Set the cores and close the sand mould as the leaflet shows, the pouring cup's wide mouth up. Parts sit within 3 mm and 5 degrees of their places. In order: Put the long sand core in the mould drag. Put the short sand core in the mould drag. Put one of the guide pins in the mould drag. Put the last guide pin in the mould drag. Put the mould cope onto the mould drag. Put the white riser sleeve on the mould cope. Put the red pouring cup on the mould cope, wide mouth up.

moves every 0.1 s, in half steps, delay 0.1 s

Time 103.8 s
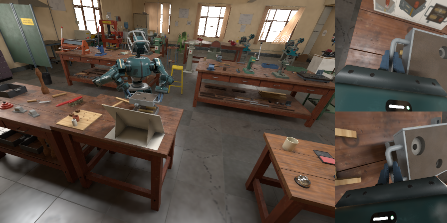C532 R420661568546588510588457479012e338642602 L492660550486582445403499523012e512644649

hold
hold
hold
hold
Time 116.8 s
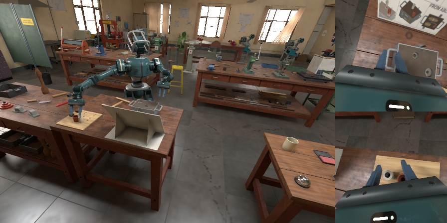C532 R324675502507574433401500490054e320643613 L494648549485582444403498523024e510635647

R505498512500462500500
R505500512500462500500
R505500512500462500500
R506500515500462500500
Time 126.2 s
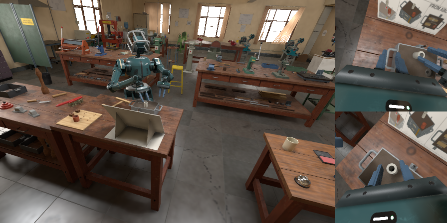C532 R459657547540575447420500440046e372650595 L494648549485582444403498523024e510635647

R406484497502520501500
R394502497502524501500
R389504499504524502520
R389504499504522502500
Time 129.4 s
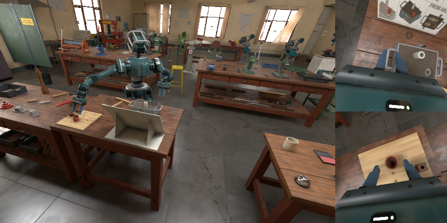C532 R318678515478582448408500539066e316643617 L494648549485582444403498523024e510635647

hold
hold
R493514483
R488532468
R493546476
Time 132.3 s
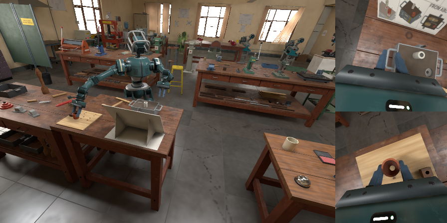C532 R318681511478582447408500538043e320645614 L494648549485582444403498523024e510635647

R585476541500480500500
R594482544500478500500
R598484546500476500500
R601484545501476498500
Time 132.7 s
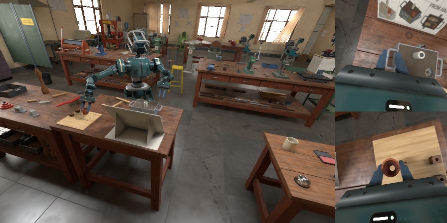C532 R337676520486582444403499524043e315643619 L494648549485582444403498523024e510635647

R598486546501478498500
R599486544501478498500
R601484545500476500500
R600484547500476500500
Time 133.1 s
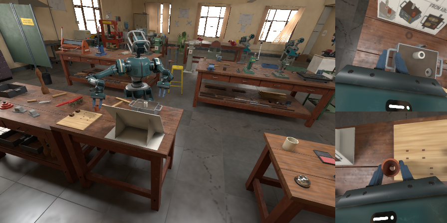C532 R358672530496582443400500507043e314643619 L494648549485582444403498523024e510635647

R598484546501476498500
R599484544501478498500
R599484544500478500500
R598484546500476500500
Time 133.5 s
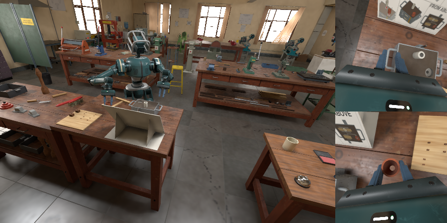C532 R380669540506582443401500489043e319646615 L494648549485582444403498523024e510635647

R597484548500476500500
R598484546500478500500
R598484546501478498500
R598484546501478498500
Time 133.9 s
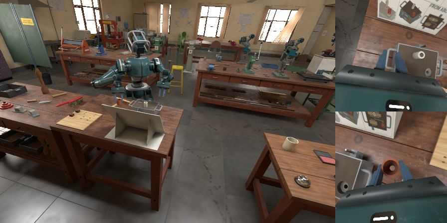C532 R402666550516582445404500472043e329650609 L494648549485582444403498523024e510635647

R598484546500476500500
R597484548500476500500
R597484548501478498500
R595484547501478498500
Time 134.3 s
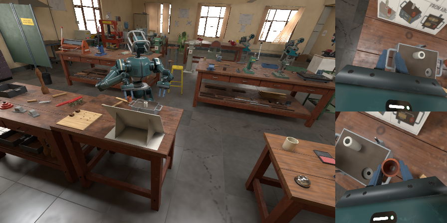C532 R423662560525582448410500456043e343653602 L494648549485582444403498523024e510635647

R592486545500478500500e578508481
R581492539500480500500
R552508526500484500500
R519522510500490500500
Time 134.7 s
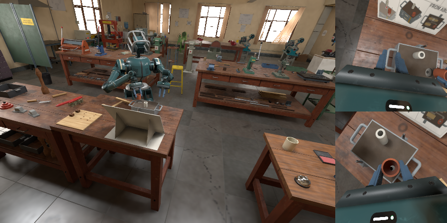C532 R442660569533582453418500443043e359655598 L494648549485582444403498523024e510635647

R504522502
R500512500501498498500
hold
hold
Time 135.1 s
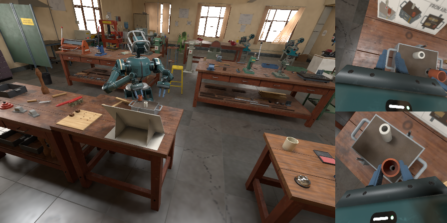C532 R443664570534582455420500440043e360656599 L494648549485582444403498523024e510635647

hold
R500514500
R498528499
R498528499
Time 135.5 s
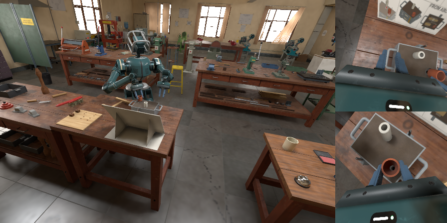C532 R443666570534582455420500440043e359657599 L494648549485582444403498523024e510635647

R500520500
R500518500
R500518500
hold
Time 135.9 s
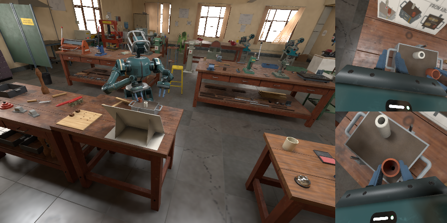C532 R443671569534582455420500440043e357659600 L494648549485582444403498523024e510635647

hold
hold
R500508500500500500515
hold
hold
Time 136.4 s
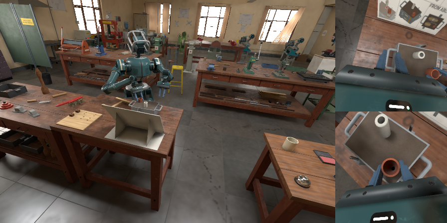C532 R443672570535582454420500440048e357660601 L494648549485582444403498523024e510635647

R500500500
hold
hold
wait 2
R500468500
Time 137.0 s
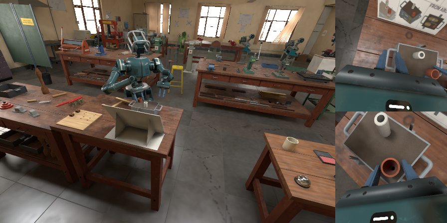C532 R443672569535582454420500440058e357660601 L494648549485582444403498523024e510635647

R497436501
R483422507
R461424513e479454484
R434446521e446454496
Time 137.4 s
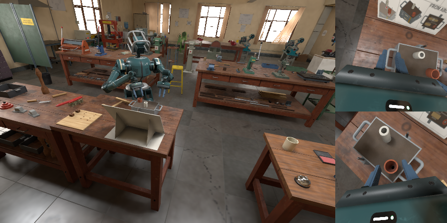C532 R441659571535582454420500440058e358655598 L494648549485582444403498523024e510635647

R415468531e418470513
R407480534
R407484534501500503522
R410484531
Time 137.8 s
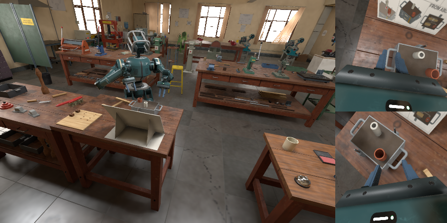C532 R422651577535582454420500440058e343648600 L494648549485582444403498523024e510635647

R419486529
R440490522
R464494512
R484498505
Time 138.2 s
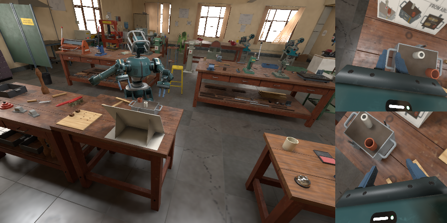C532 R407648583534582454420500440080e325643609 L494648549485582444403498523024e510635647

hold
hold
hold
hold
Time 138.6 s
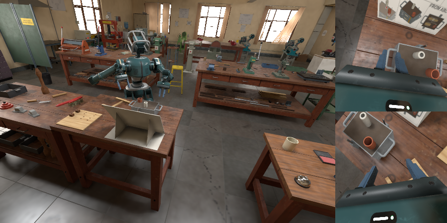C532 R406648583534582454420500440080e323642610 L494648549485582444403498523024e510635647

hold
hold
hold
hold
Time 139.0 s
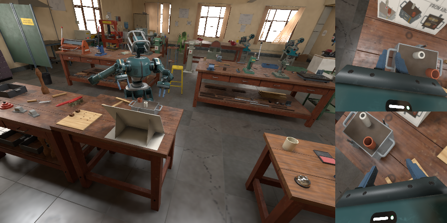C532 R406648583534582454420500440080e323642610 L494648549485582444403498523024e510635647

done
